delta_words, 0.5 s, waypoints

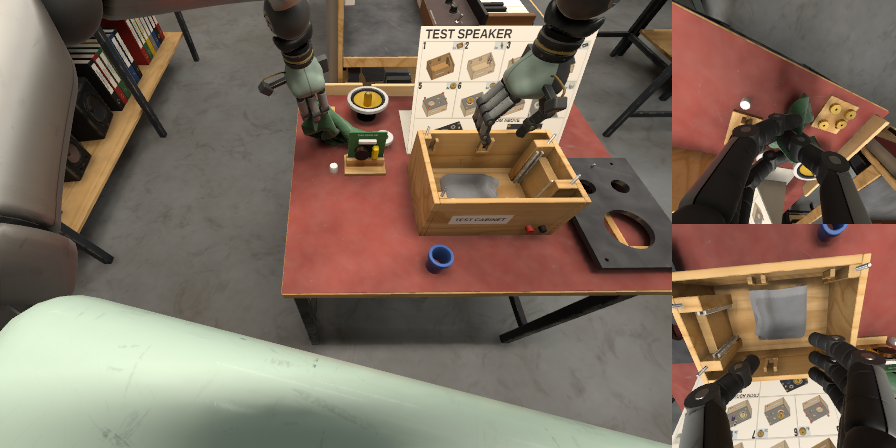R 326 387 457, 0 100 0, -100 0 0, 56, tips 0 -38 145, 23 36 147, 0 36 147, -23 36 147. L -55 456 600, 12 98 18, -36 -12 93, 0, tips 0 5 144, 23 10 141, 0 -11 148, -23 5 142. Base. Camera 1403, 0 85 53, 100 0 0

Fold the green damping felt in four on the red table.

R right 0 tipaway 0 open 1t500500500i500500500m500500500r500500500 L right 2 up 47 away 7 tipaway 5 cw 4 tipleft 2t500482489i500500500m500517493r500500500 B500500500
